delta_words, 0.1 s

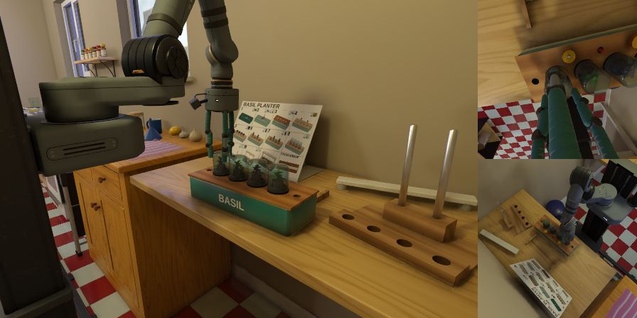R -59 225 829, -5 100 0, 98 5 -21, 54. Base. Camera 370, -1 28 96, 100 2 0

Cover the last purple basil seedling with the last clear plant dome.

R right 1 close 2 B500500500
